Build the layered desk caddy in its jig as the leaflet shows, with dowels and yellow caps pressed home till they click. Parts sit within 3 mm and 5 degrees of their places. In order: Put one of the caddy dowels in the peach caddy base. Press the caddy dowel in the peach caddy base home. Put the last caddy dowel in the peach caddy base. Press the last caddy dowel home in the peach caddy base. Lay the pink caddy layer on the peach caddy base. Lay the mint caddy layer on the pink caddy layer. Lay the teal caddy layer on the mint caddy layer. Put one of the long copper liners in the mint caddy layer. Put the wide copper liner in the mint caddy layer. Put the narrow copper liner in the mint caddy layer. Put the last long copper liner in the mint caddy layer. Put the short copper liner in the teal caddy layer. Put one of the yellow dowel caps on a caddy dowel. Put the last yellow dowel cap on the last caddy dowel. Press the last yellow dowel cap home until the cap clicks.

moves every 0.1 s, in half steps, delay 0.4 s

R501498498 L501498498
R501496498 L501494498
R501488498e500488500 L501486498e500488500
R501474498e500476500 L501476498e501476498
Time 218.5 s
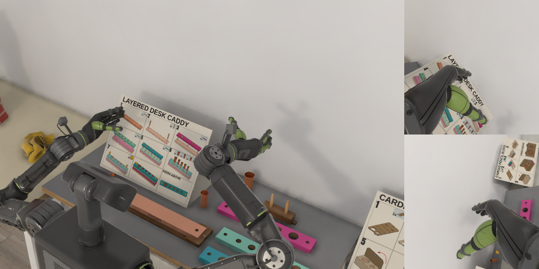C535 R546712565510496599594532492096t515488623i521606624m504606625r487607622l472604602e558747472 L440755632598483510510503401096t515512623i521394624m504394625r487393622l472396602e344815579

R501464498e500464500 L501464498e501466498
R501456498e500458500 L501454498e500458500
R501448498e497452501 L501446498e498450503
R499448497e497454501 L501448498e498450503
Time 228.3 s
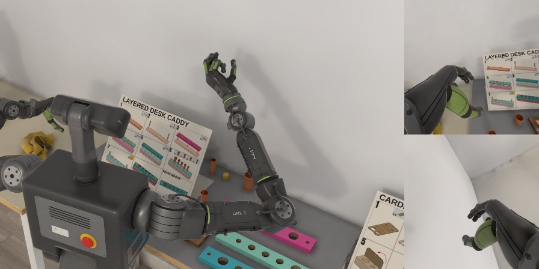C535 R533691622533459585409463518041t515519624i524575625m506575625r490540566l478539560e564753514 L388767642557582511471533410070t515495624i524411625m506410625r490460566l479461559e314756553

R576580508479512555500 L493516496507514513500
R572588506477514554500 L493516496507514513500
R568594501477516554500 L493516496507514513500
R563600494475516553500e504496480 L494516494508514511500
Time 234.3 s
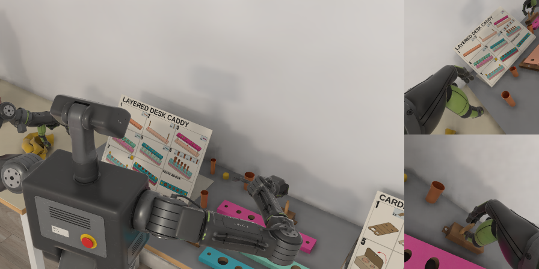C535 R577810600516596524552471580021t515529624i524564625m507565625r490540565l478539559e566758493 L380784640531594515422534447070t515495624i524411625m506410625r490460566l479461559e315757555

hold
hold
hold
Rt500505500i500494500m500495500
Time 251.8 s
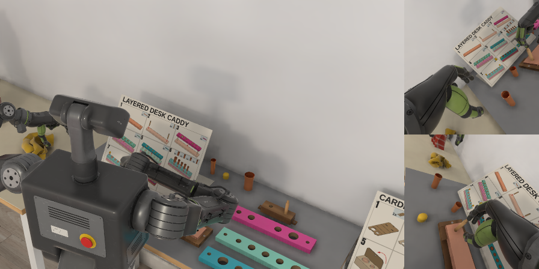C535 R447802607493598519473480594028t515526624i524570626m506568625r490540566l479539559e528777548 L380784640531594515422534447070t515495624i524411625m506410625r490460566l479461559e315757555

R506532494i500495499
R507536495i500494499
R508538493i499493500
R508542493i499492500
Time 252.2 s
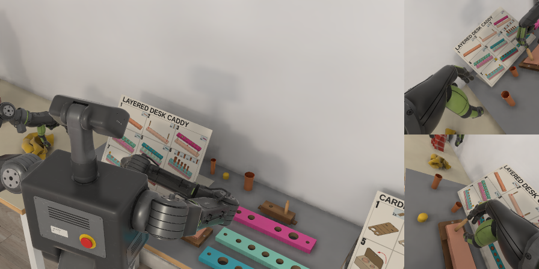C535 R447802607492598520473478594029t515526624i524572626m506568625r490540566l479539559e528778547 L380784640531594515422534447070t515495624i524411625m506410625r490460566l479461559e315757555

R508546493i499491500
R502500501500500500500i499489499
Ri499488499
hold
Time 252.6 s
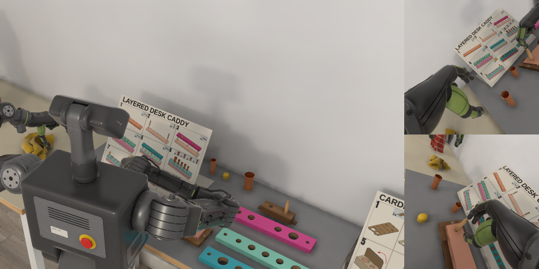C535 R447803607491597522473476593030t515526624i524573625m506568625r490540566l479539559e529779546 L380783640531594515422535447070t515495624i524411625m506410625r490460566l479461559e315757555

Ri500501501
Ri500504501
Ri500505501
R502504497
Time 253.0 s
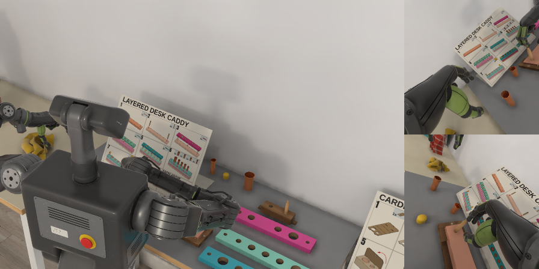C535 R447802608490597523474475593025t515526624i524563624m506568625r490540566l479539559e529779546 L380784641531594515422534447070t515495624i524411625m506410625r490460566l479461559e315757555

R501494498i500503500
R501486498i500503500
R501486498
R502492497i501500500
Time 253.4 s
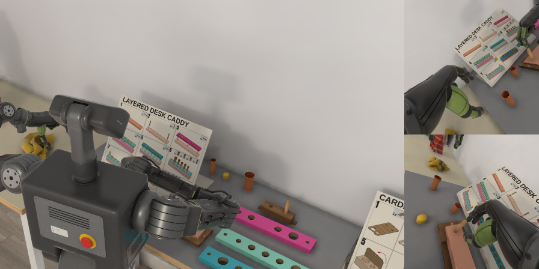C535 R447802607491597523474475593027t515526624i523567625m506568625r490540566l479539559e529779546 L380784640531594515422534447070t515495624i524411625m506410625r490460566l479461559e315757555

Ri500499500
R502496497
hold
hold
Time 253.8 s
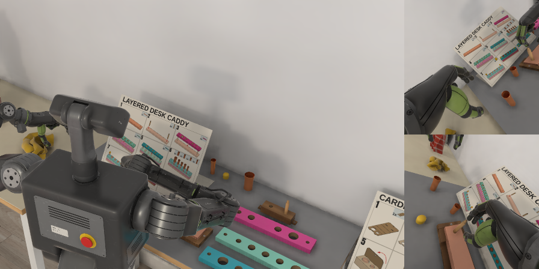C535 R447801607491597522474476593028t515526624i524569625m506568625r490540566l479539559e529778546 L380784641531594515422534447070t515495624i524411625m506410625r490460566l479461559e315757555

R500506500
R499514502
R500510500
hold
hold
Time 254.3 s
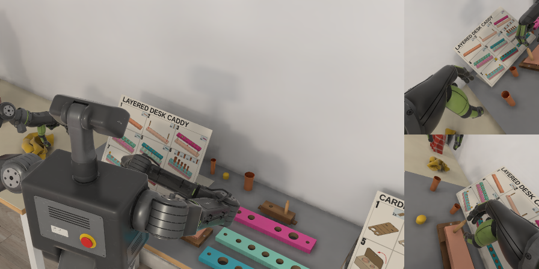C535 R447801607491597522473476593027t515526624i524568625m506568625r490540566l479539559e529778546 L380784640531594515422534447070t515495624i524411625m506410625r490460566l479461559e315757555

R502500497
R502504497
R503508495
R504510493
R504512493
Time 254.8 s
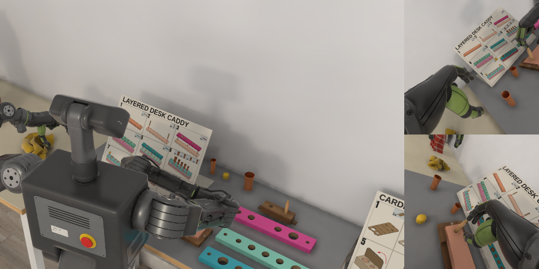C535 R447802608491597522473476593028t515526624i524568625m506568625r490540566l479539559e529779546 L380784640531594515422534447070t515495624i524411625m506410625r490460566l479461559e315757555

R504516493i500498500
R506518494i500497500
R505522496
R505524496
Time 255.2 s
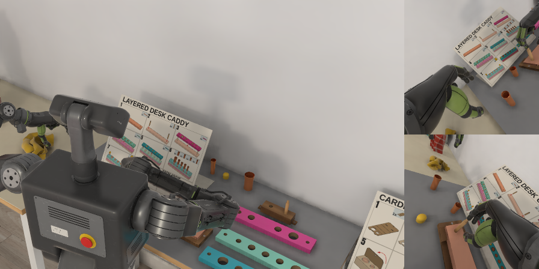C535 R447803607490597523474475593028t515526624i524570625m506568625r490540566l479539559e529780545 L380784640531594515422534447070t515495624i524411625m506410625r490460566l479461559e315757555

R505524496i500496500
R506528494
R506530494i499495500
R506534494
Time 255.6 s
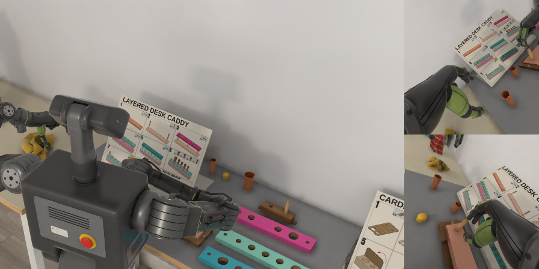C535 R448804607490596524474474593028t515526624i524570625m506568625r490540566l479539559e529780544 L380784640531594515422534447070t515495624i524411625m506410625r490460566l479461559e315757555

R506538494i499494500
R507542495
R507544495i499493500e499504497
R508548493i499492500
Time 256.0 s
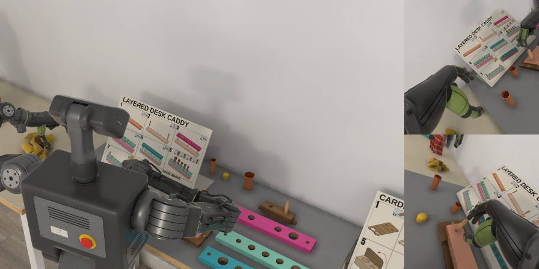C535 R448804607489596526474472592029t515526624i524571625m506568625r490540566l479539559e530781543 L380784640531594515422534447070t515495624i524411625m506410625r490460566l479461559e315757555

R510552494i499491500
R503500504500500500500i499490500
Ri499489499
R501506503i499492499
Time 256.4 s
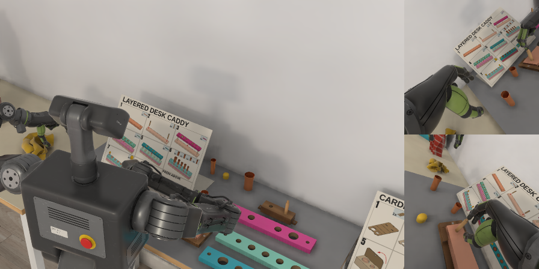C535 R448805607488596527474471592029t515526624i524572625m506568625r490540566l479539559e530781543 L380783640532594515422535447070t515495624i524411625m506410625r490460566l479461559e315757555

hold
Ri500498500
Ri500499500
Ri500500499
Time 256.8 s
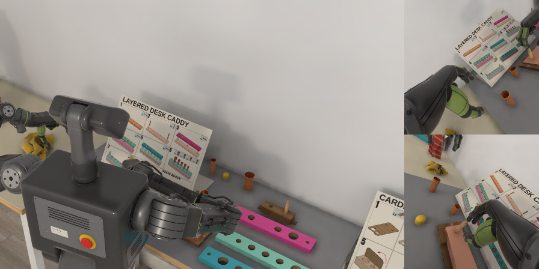C535 R448804608487595529474469591025t515526624i523564625m506568625r490540566l479539559e530782542 L380784641531594515422534447070t515495624i524411625m506410625r490460566l479461559e315757555

R502500497
R502490497i500501500
R501488498
R499492497i500502500
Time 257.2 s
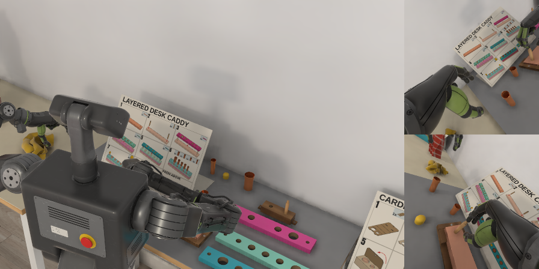C535 R448804608488595528474469592026t515526624i523564625m506568625r490540566l479539559e530781542 L380784640531594515422534447070t515495624i524411625m506410625r490460566l479461559e315757555

R500496496i500502500
Ri500502500
Rt500496500i500505500m500503500
R505486498t500492500i500508500m500507500
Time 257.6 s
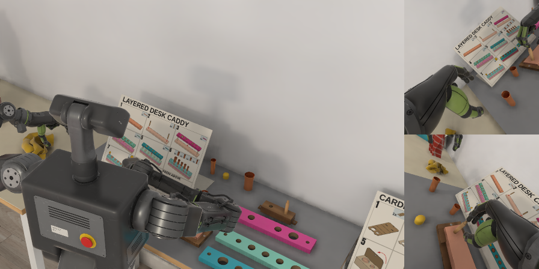C535 R448803608488595527474471592026t515526624i523566625m506568625r490540566l479539559e530781543 L380784641531594515422534447070t515495624i524411625m506410625r490460566l479461559e315757555

R510472499t500493500
R528466495500508500500
R553470491500516500500e527482492
R578478488500520500500
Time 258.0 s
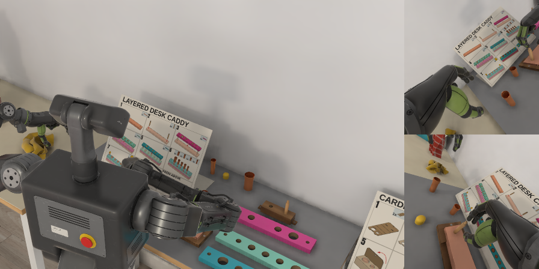C535 R448802607488596527474471592031t515524624i523570625m506570625r490540566l479539559e530780543 L380784640531594515422534447070t515495624i524411625m506410625r490460566l479461559e315757555

R594484488498520499500
R602492486498520499500
R602496486498520499500
R602498486498520499500e553480442
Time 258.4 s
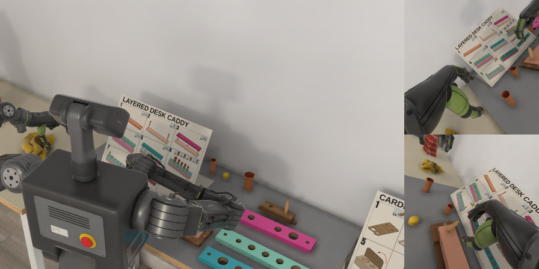C535 R456796607490595528481471594042t515518624i524575625m506575625r490540566l479539559e537777541 L380784641532594515422534447070t515495624i524411625m506410625r490460566l479461559e315757555

R604498487501522498500e552476440
R604498487501522498500e546476438
R604500487498522499500e540478440
R604498487498524499500e536476440
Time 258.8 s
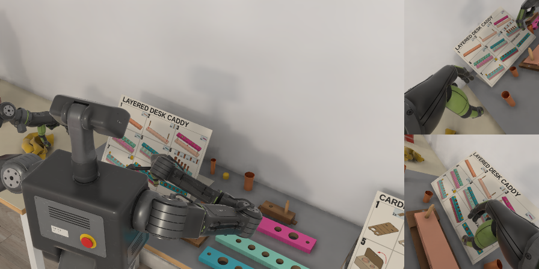C535 R481795604496596528497472596042t515518624i524575625m506575625r490540566l479539559e549774528 L380784640531594515422534447070t515495624i524411625m506410625r490460566l479461559e315757555

R604498487498524499500e533474441
R604498487498522499500
R605500488498522499500
R605498488501524498500
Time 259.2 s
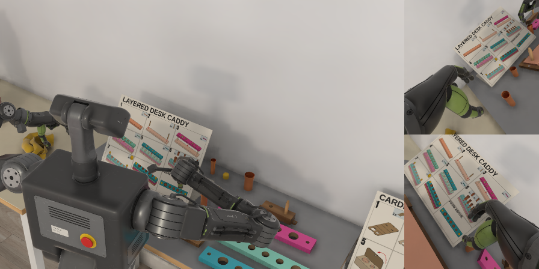C535 R501795602501596528512472595042t515518624i524575625m506575625r490540566l479539559e558768515 L380784640532594515422534447070t515495624i524411625m506410625r490460566l479461559e315757555

R604498487501524498500
R604498487500522500500
R604500487498522499500
R604498487499524497500e509474466
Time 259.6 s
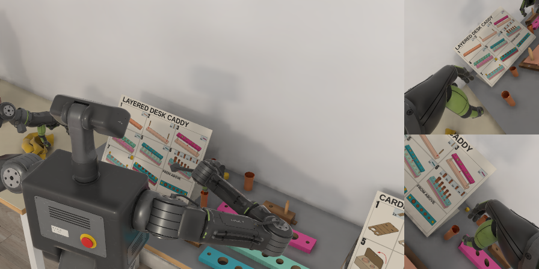C535 R527795599507596526530473591042t515518624i524575625m506575625r490540566l479539559e564763502 L380784640532594515422534447070t515495624i524411625m506410625r490460566l479461559e315757555

R604498487499524497500e508472473
R605498488500522500500
R604498487500520500500
R601500487500518500500
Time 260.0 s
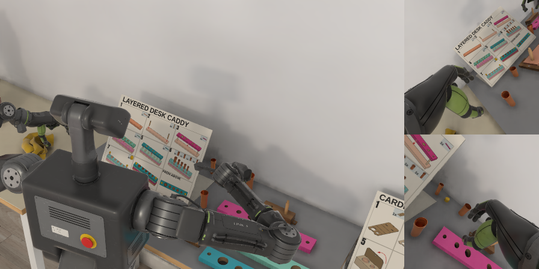C535 R547795596511596524543473586042t515518624i524575625m506575625r490540566l479539559e566757493 L380784640531594515422534447070t515495624i524411625m506410625r490460566l479461559e315757555

R596502487499518497500
R586506488499518497500
R569512490500518500500
R542516494500514500500
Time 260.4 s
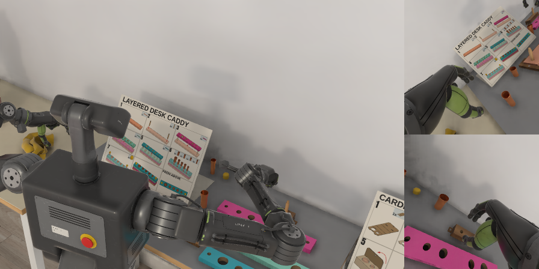C535 R573795594515596522558474577042t515518624i524575625m506575625r490540566l479539559e567753488 L380784640531594515422534447070t515495624i524411625m506410625r490460566l479461559e315757555

R521518496501508498500
R506514497501504498500
hold
hold
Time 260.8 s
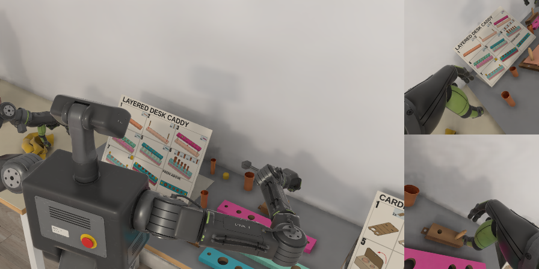C535 R588797592518597519566474570042t515518624i524575625m506575625r490540566l479539560e567754488 L381784640531594515422534447070t515495624i524411625m506410625r490460566l479461559e315757555

hold
hold
hold
R500498500
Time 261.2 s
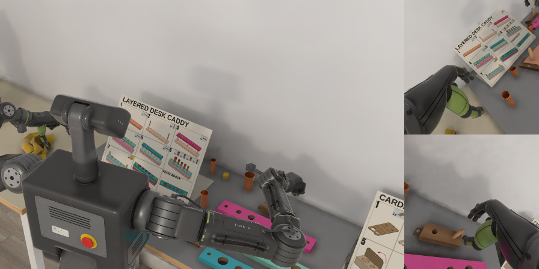C535 R590800592519596519568473568042t515518624i524575625m506575625r490540566l479539560e567754488 L380784640531594515422534447070t515495624i524411625m506410625r490460566l479461559e315757555

hold
R498496499
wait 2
R499512497t500505500i500497500m500496500
R499524497t500506500i500496500m500495500
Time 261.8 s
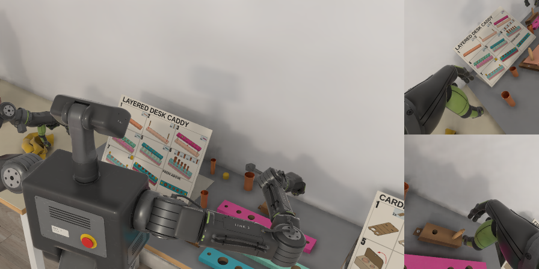C535 R589799592519596519568473568042t515518624i524575625m506575625r490540566l479539559e567754489 L380784640531594515422534447070t515495624i524411625m506410625r490460566l479461559e315757555

R499536497i500496500m500495500
R499538497t500504500i500496500m500495500
R499534497t500504500i500496500m500495500
R501524498t500504500i500496500m500495500
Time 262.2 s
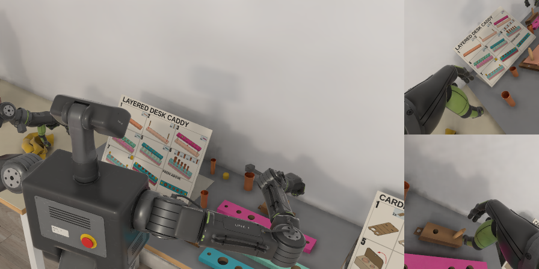C535 R589803592519596519568473568034t515523624i524572625m506571625r490540566l479539559e567755489 L380784640531594515422534447070t515495624i524411625m506410625r490460566l479461559e315757555

R501512498t500504500i500496500m500495500
Rt500504500i500496500m500495500
Rt500504500i500496500m500495500
Rt500504500i500496500m500495500
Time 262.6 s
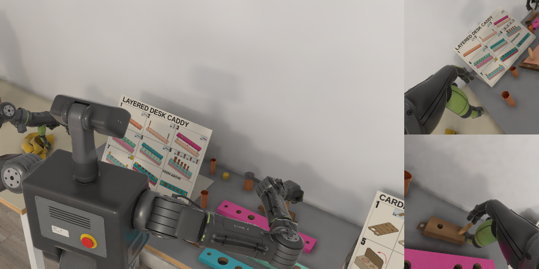C535 R589810592519596519568473568024t515527624i524567625m506565625r490540566l479539560e566758489 L380784640531594515422534447070t515495624i524411625m506410625r490460566l479461559e315757555

Rt500504500i500496500m500495500
Rt500504500i500496500m500495500
Rt500504500i500496500m500495500
Rt500504500i500496500m500495500
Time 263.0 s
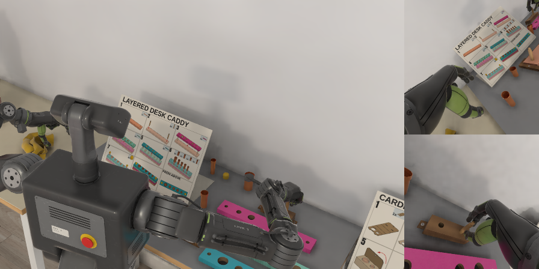C535 R589810592519596519568473568015t515531624i524563625m506560626r490540566l479539560e566758489 L380784640531594515422534447070t515495624i524411625m506410625r490460566l479461559e315757555

Rt499505500i500495500m500495500
Rt500503499i500499500m500499499
Rt500507497i499498498m500498497r500500498l500501498
Rt501510496i499497498m500497497r500500497l501500497
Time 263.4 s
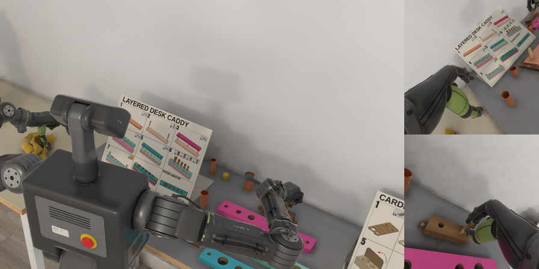C535 R589810592519596519568473568005t515535625i524558626m506553626r490540566l479539559e566758489 L380784640531594515422534447070t515495624i524411625m506410625r490460566l479461559e315757555

R499496497t501509497i499496498r500500497l501501497
R499486497i499494499m500496499r500500497l501501497
R499474497m500497499r500500497
R498460499i499493498m500498500r500500497l500500498
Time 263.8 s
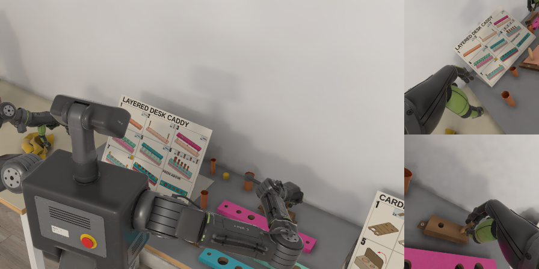C535 R589810592519596519568473568003t515538624i524559625m506552624r490540564l479539558e566758489 L380784640531594515422534447070t515495624i524411625m506410625r490460566l479461559e315757555

R495450497m500499500r500500497l500500498
R482446492500492500500
R462450486500482500500t501508498r500501497l500501498
R440464476500468500500
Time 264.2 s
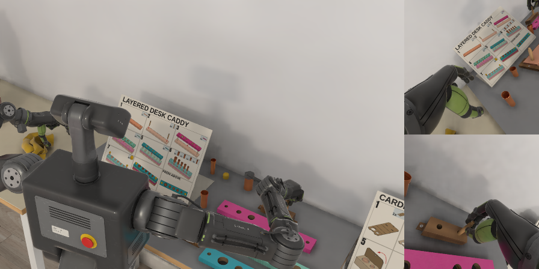C535 R589805592519596519568473568002t515538624i524558626m506551624r490540560l479540555e566757489 L380784640531594515422534447070t515495624i524411625m506410625r490460566l479461559e315757555

R422476471500458500500
R411490467500458500500r500501499l500501499
R402498466499458502500
R400504465499456502500
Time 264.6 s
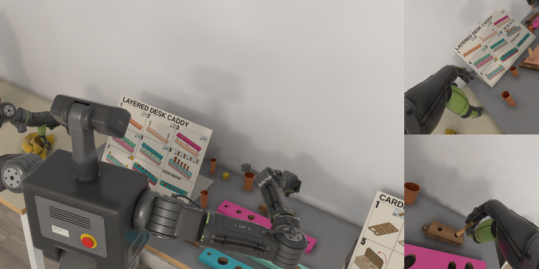C535 R581795589517596522558473577001t515538624i524558625m506551625r490541557l478541552e567751483 L380784640531594515422534447070t515495624i524411625m506410625r490460566l479461559e315757555

R402506466499454502500r499501499
R402506466499454502500
R404506467501454503500
R404506467501454503500
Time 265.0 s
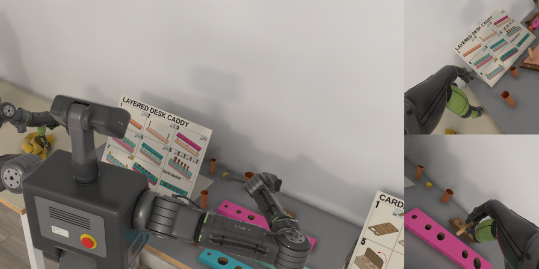C535 R558795581508596526526473593001t515538624i524558625m506551625r490542556l478542551e567744474 L380784640531594515422534447070t515495624i524411625m506410625r490460566l479461559e315757555

R404506467500456500500t502508498i498493498r500501500
R404506467500462500500
R407508469499466502500
R419512473499468502500
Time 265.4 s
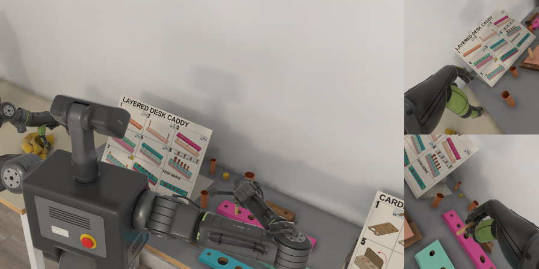C535 R539796576500596527498473596001t515538624i524558625m506551625r490542556l478542551e566740469 L380784640531594515422534447070t515495624i524411625m506410625r490460566l479461559e315757555

R435512478499468502500
R454512484502470501500
R472512489502476501500
R486516492499486502500t503508497m500501500
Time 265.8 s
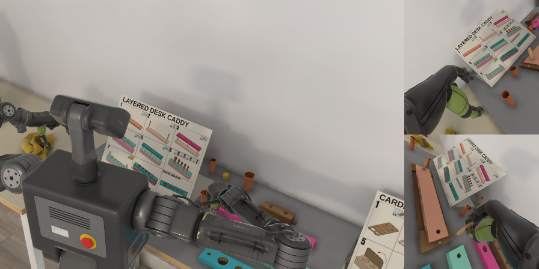C535 R517798569492596525469474591001t515538624i524558626m506550625r490543556l478542551e566741470 L380784640531594515422534447070t515495624i524411625m506410625r490460566l479461559e315757555

R495516497
R498510499
R499502497
hold
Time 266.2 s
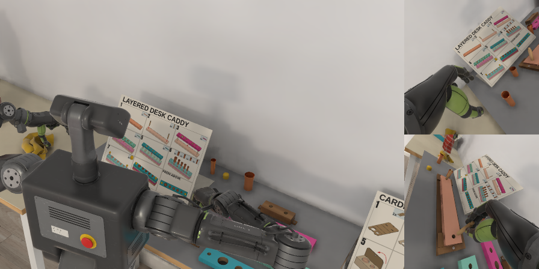C535 R511801567488596524457473586001t515538624i524558626m506551625r490543556l478542551e566744472 L380784640531594515422534447070t515495624i524411625m506410625r490460566l479461559e315757555

hold
R502502501497500501500
R504506505495500502500
R506506506495500502500
